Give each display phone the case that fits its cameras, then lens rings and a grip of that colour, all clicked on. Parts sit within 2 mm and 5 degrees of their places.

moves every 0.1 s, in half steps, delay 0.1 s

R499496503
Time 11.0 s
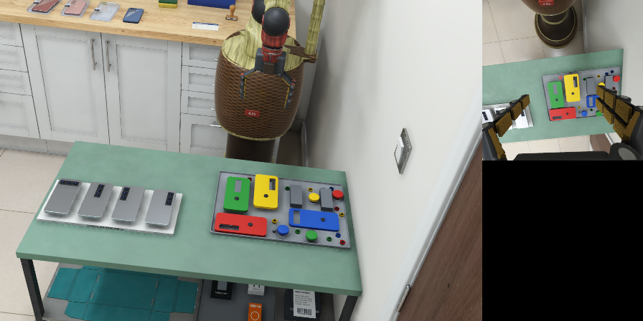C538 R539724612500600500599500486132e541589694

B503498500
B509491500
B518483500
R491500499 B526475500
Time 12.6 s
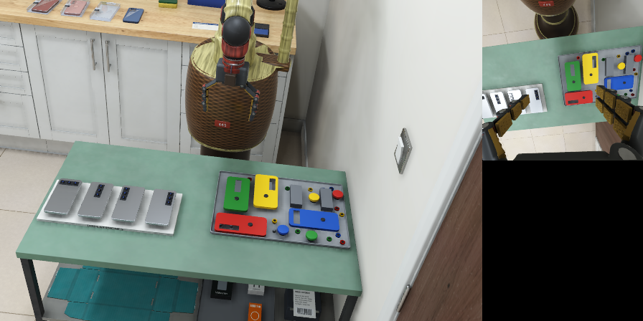C538 R510724589500600500599500486132e512588671

hold
hold
hold
hold
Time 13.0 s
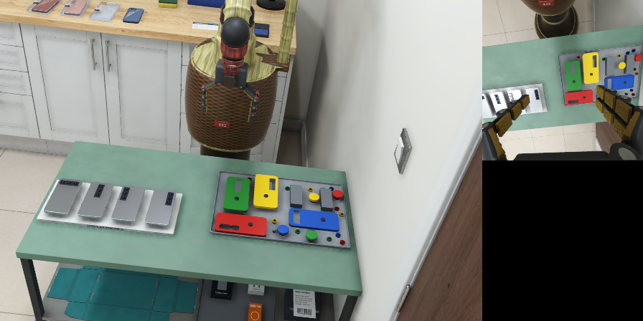C538 R510724589500600501599500486132e512589670

hold
R506486498500496500460
R515474495500490500460
R536470488500478500460
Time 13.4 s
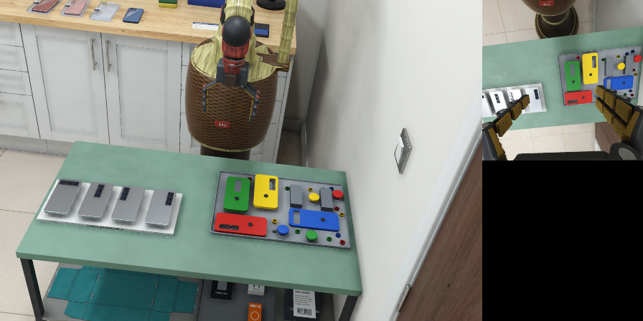C538 R511723588500600501599500488132e512589671

R554476485500466500500
R563484480500462500500
R563490480499462498461
R563494480499462498500
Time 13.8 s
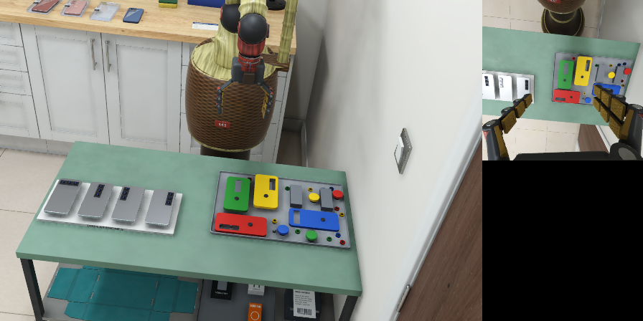C538 R522719584499600501599501511121e515588670

R563496480499462498500
R563496480499462498500
R563498480499462498500
R563496480499462498500
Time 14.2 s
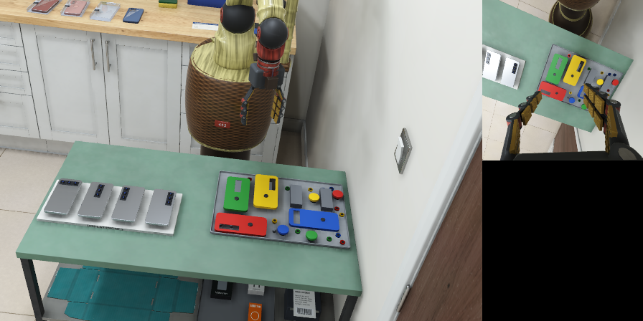C538 R538719579499600501591500542091e521591665

R563498480499462498500
R563496480499462498500
R563496480499462498500
R563496480499462498500
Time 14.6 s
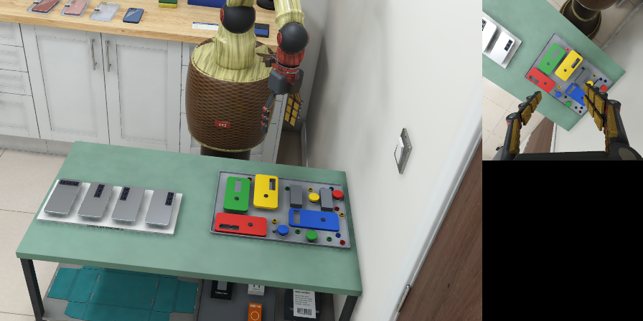C538 R550719575499600501578500562091e525593661

R563498480499462498500
R563498480499460498500
R563500480497460499500
R563508480497462499500
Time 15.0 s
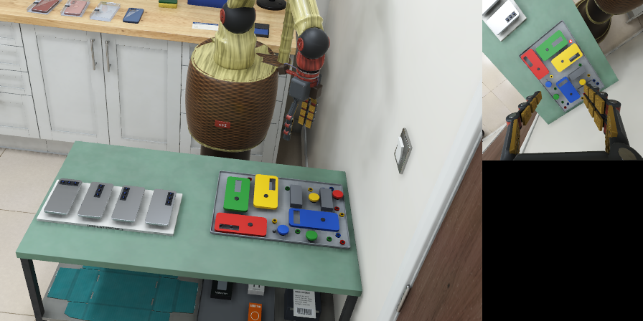C538 R563719570500600501557500582091e531596656

R563520480499462498500
R561544480499462498500
R560564478499464498500
R551582483499468498500
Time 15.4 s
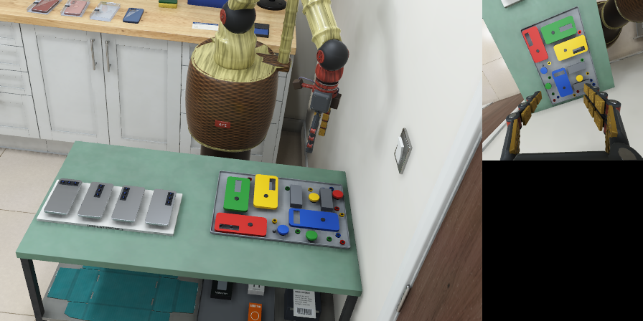C538 R577726565500600500532500595091e538602649

R544594486497474499500
R533602491497480499500
R525604494497484499500
R516608497497488499500
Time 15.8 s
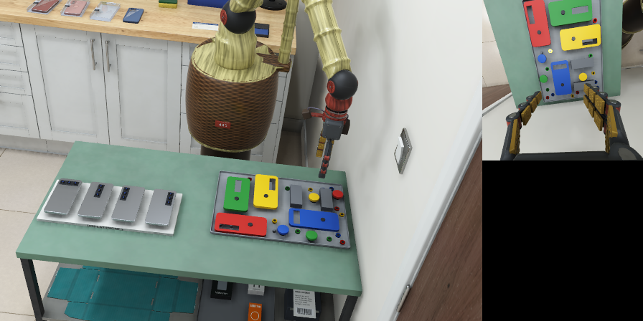C538 R586746562500600501515499599091e546613639

R511608496497492499500
R508610499499494498500
R506608498499496498500
R501604502
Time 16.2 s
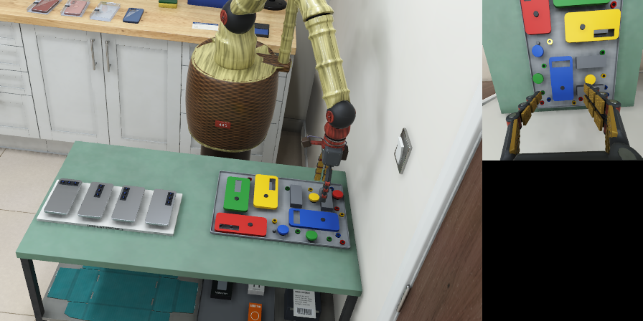C538 R589769560500600501508499600091e553626630

R501592502497500499500
R499566503
R497540503
R497514503
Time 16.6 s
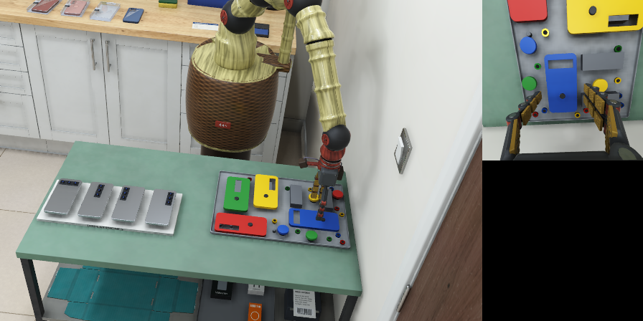C538 R589788560500600500507500600091e556639623

hold
R498496501
hold
R498498501500500500504
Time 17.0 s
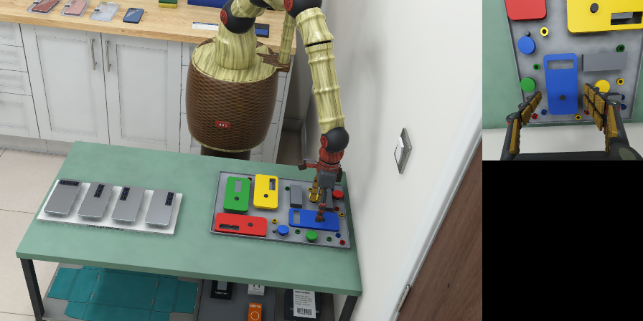C538 R589789560500600500508500600091e556640623

R494508502500498500500
R490518503
R489524504
R490520501
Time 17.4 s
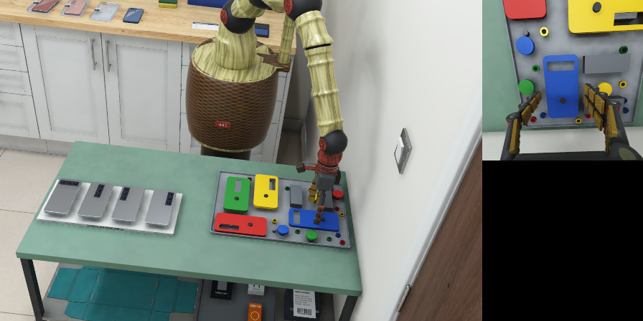C538 R588792560500600500507500600091e556641622

R492510502500498500500
R496502501
R499508503
R499518503
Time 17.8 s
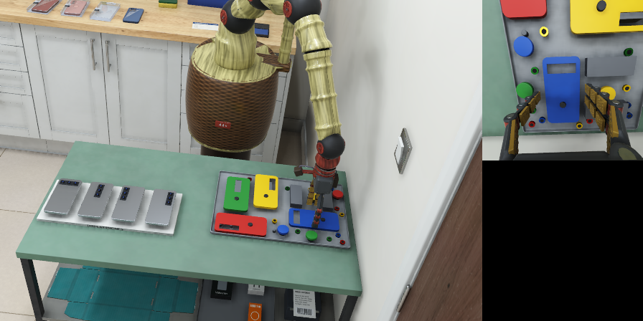C538 R587794560500600500506500600095e556644621

R499520503
R498514501500500500483
R499506503
R497502503
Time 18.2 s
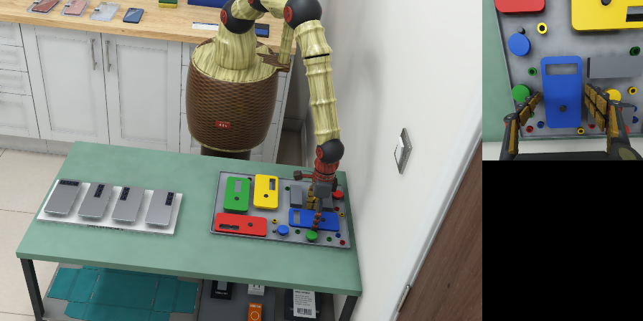C538 R587799560500600501506499600095e557647619

hold
hold
R499496503
hold
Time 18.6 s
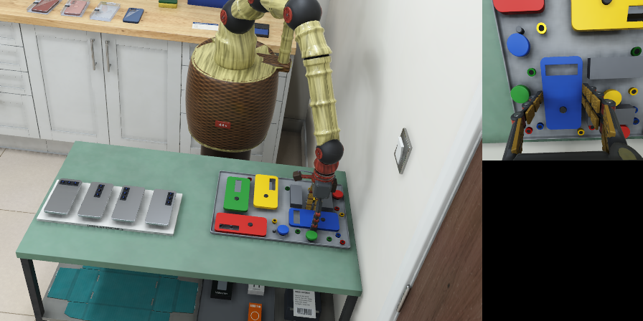C538 R587799560500600500506500600082e557647619

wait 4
R497494505
hold
hold
R499494503
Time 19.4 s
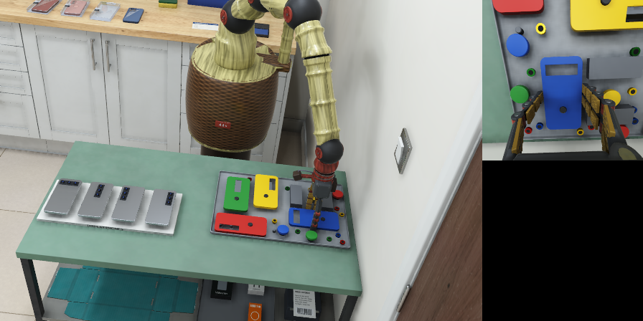C538 R587799561500600500506500600082e557647619

hold
hold
R499482503
R496462501
R482434502498504501500
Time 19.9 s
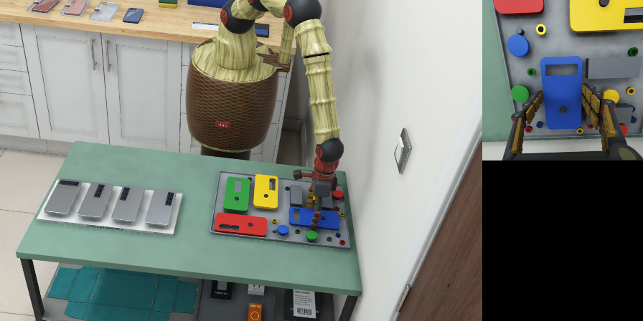C538 R587797561500600500506500600082e557646620

R461416502500508500500
R430426504500516500500
R401454505500522500500
R384482504502526499500
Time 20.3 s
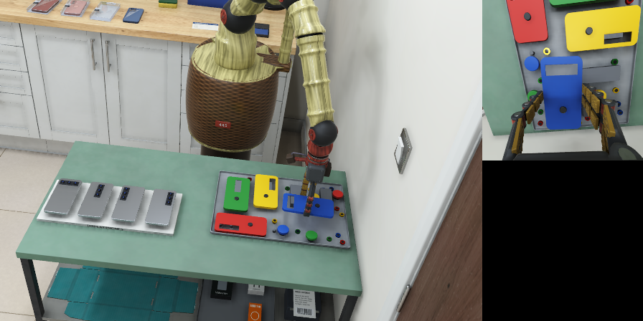C538 R577783561500600499514501599082e550634624

R380492501500526500500
R379498503501526502500
R380498505501526502500
R379494503501526502500
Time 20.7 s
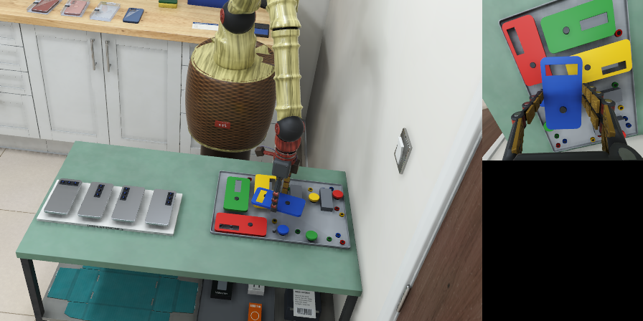C538 R552782561501600500532500595082e537629623

R379494503501526502500
R380496505501526502500
R380498505499526503500
R379496503499526503500
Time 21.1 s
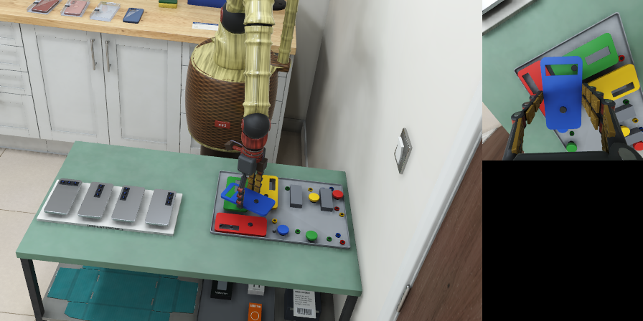C538 R527782562501600500550499587082e522627623

R379496503501526502500
R379496503500526500500
R379498503500526500500
R380498505499526503500
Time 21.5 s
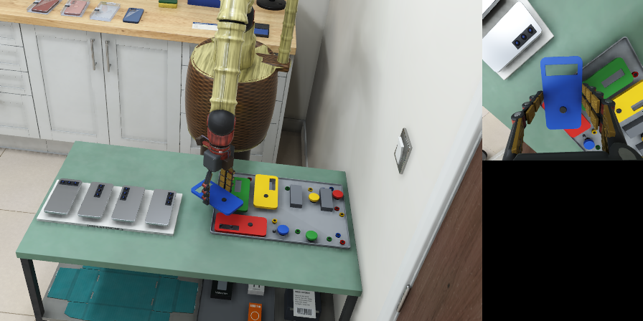C538 R499782562501600500567499574082e504627623

R382496505499526503500
R381496503499526503500
R381496503501526502500
R379496503501526502500
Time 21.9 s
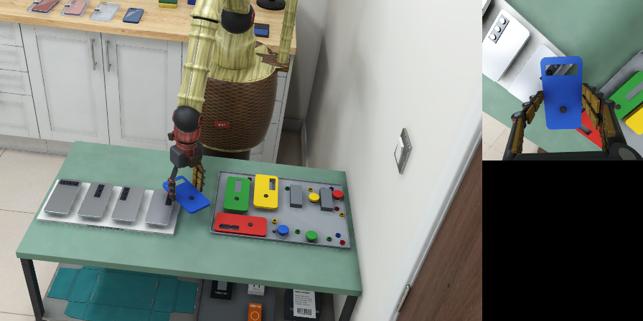C538 R475782563501600500580500560082e490628624

R379496503501526502500
R381496503501526502500
R381496503499524503500
R381496503499526503500
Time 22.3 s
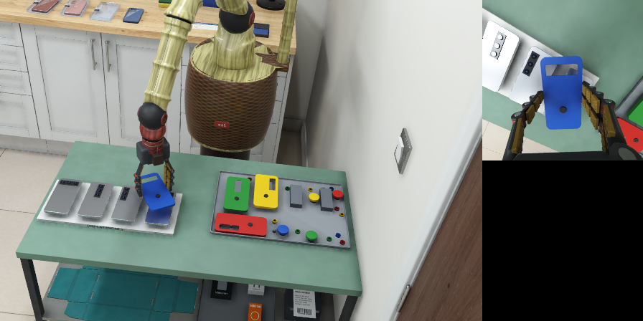C538 R449782563500600500590500544082e476632626

R382496505498526501500
R384498504500526500500
R384498504501526502500
R383496502499526503500
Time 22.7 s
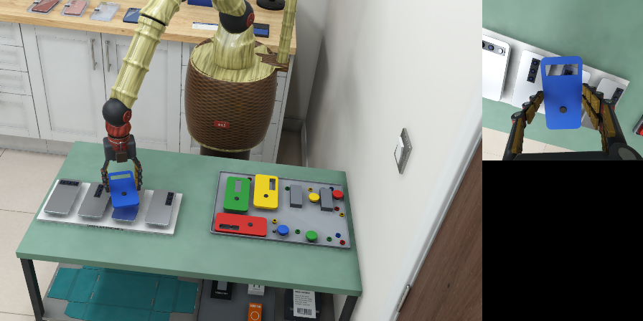C538 R427782563501600500596499529082e466636627

R384496504499526503500
R384496504499526503500
R385498503501526502500
R389500502499524503500
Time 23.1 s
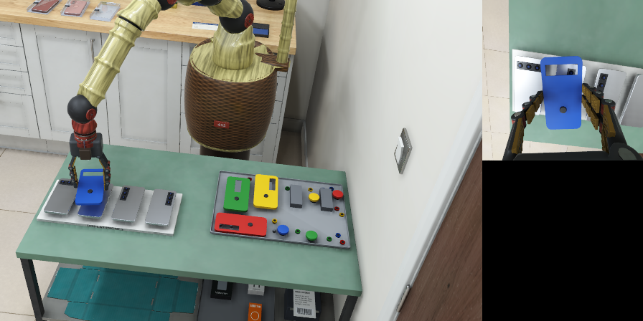C538 R399782564501600500600499508082e450647629

R398506503499522503500
R424510506499516503500
R454512502499510503500
R484506501499506503500
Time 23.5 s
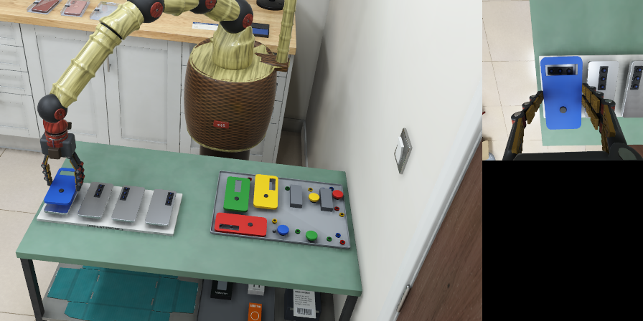C538 R382785564501600500600499495082e442658630

R498498501
hold
hold
hold
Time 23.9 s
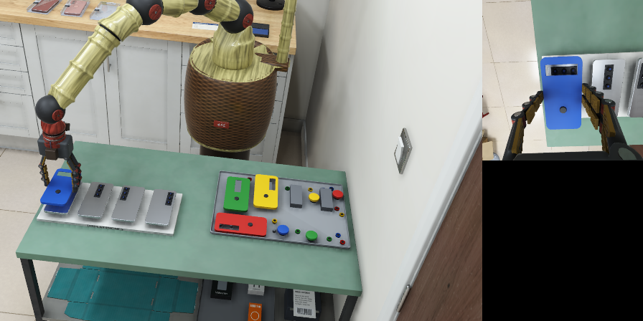C538 R382785564500600499600500494082e442658630

hold
R504496501
R506496500
hold
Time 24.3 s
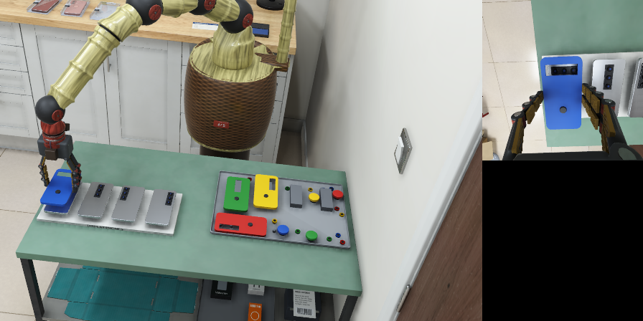C538 R382786564500600499600500494082e441658630

hold
hold
R505514496502500499500
R508528493
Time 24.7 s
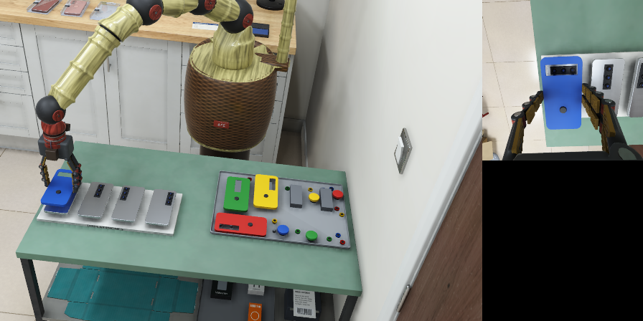C538 R382786564500600499600500494082e442658630

R509530495
R504512499
R501508504
R501508504
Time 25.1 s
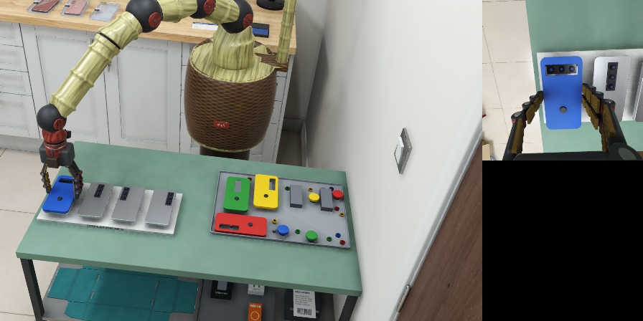C538 R383792563500600500600500494082e441663629

R503508503
R503500501
hold
hold
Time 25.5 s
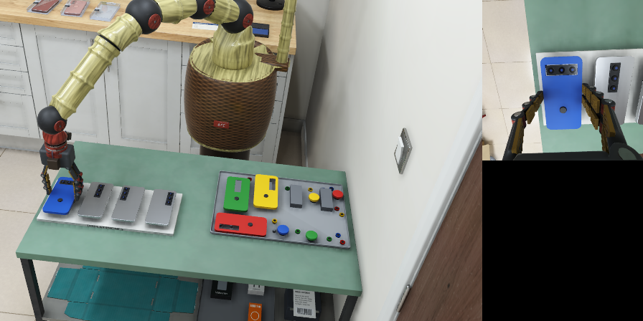C538 R383793563500600500600500494082e441664628

R503496501500500500510
R503496501500500500509
hold
hold
hold
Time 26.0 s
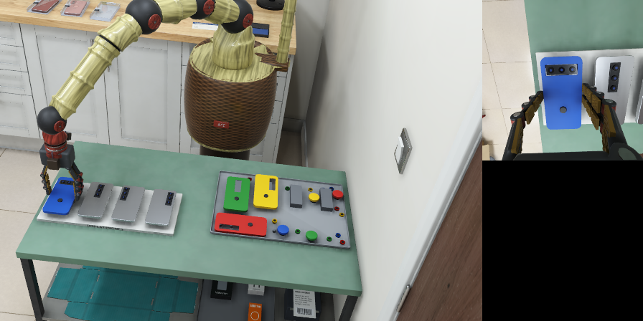C538 R383793563500600500600500494086e441665628

hold
R501494504
R501480504
R501468502500500500474
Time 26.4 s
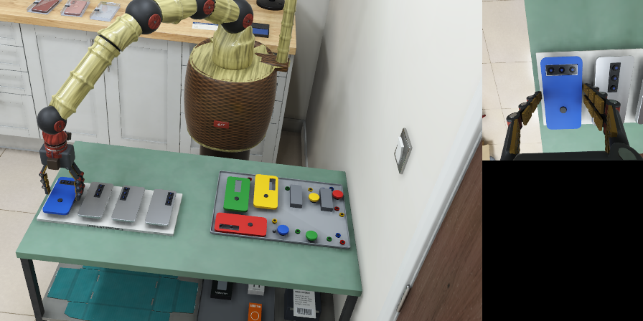C538 R383793563500600500600500494091e441664628

R502472499
R503488501
hold
hold
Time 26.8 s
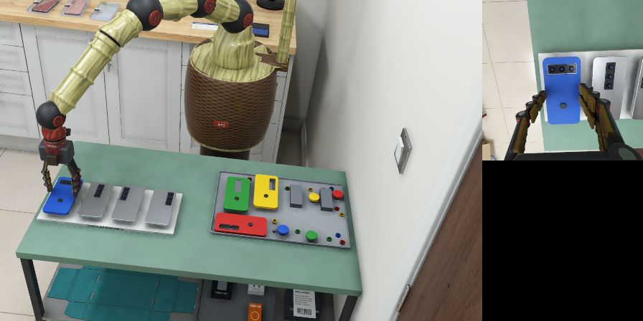C538 R383789563501600500600500494064e441662629

hold
hold
R504494499
R504496494
R503500495
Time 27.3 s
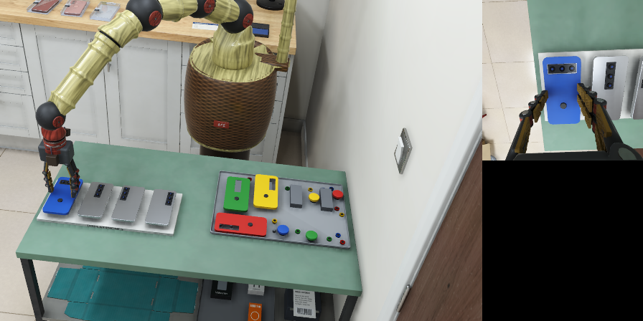C538 R383789562500600500600500494065e441662629

R502506499
R503510503
R506514506
R507518508
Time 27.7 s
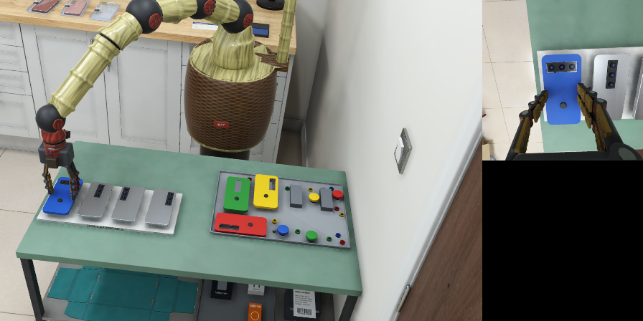C538 R383791561500600500600500494065e441664628

R507524508500500500500
R507526508
R507524508
Re498514492
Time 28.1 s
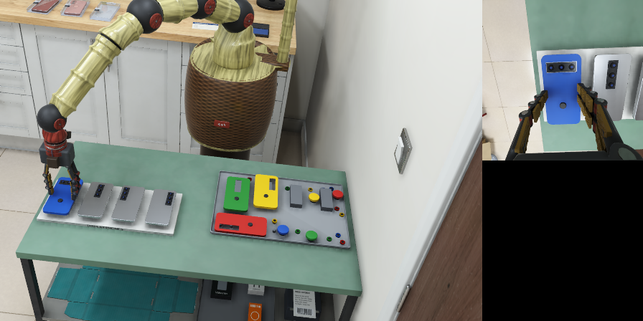C538 R383791562500600499600500494066e441665628

hold
hold
R504506505502500499503
R503490503
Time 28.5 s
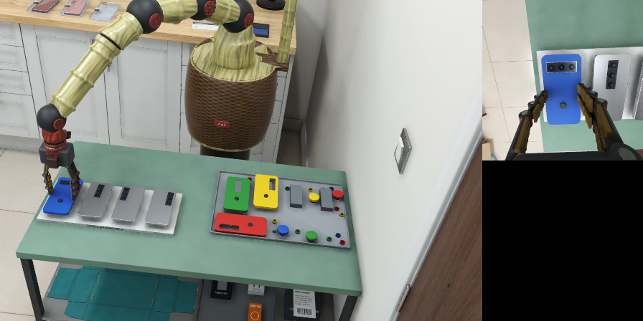C538 R383791562500600500600500494066e441664628

R505474503
R514458504499500503490
R545450509499500503485
R583456515
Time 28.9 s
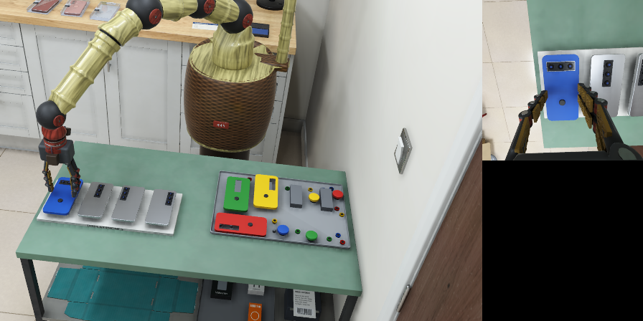C538 R384786562500600500600500494069e442660628

R606472516
R612486516
R612496516
R612498516
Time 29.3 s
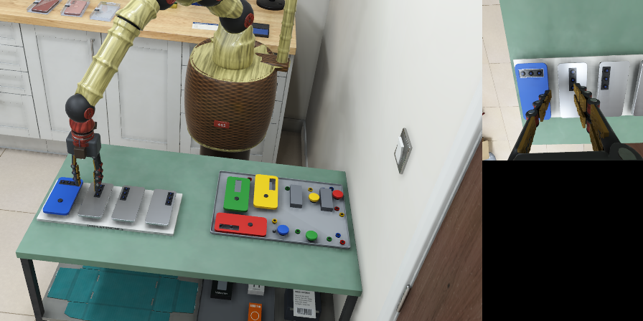C538 R406782565499600500600501494050e452645629

R614498516
R615496518
R615496518
R613496518
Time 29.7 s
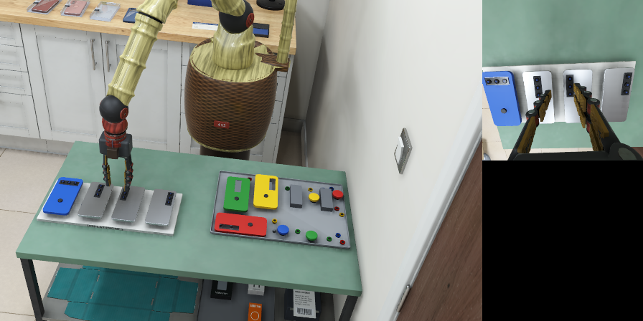C538 R429782568499600500600501494050e464635629

R612496516
R612496516
R615496518
R615498518
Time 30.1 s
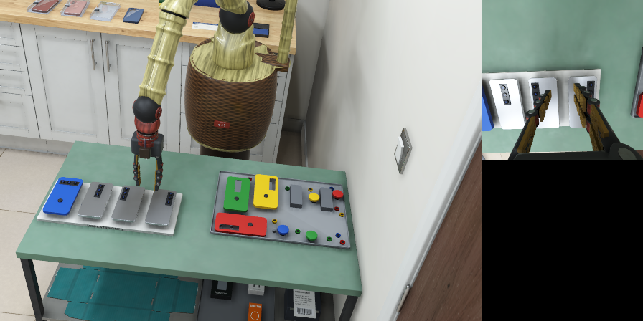C538 R453782571499600500600501494050e477629629

R614496516499500498500
R613498518
R612496516
R613496518
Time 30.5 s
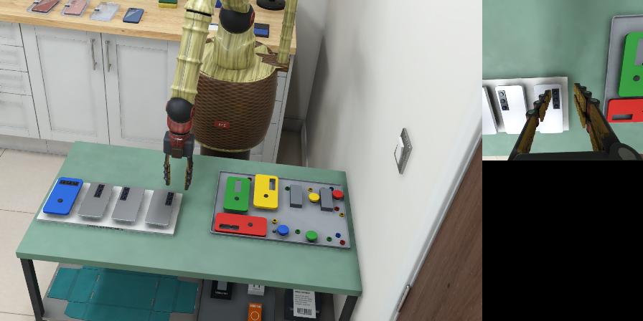C538 R476782574499600500600501494050e490624629

R612496516
R612498516
R612500516
R611502517
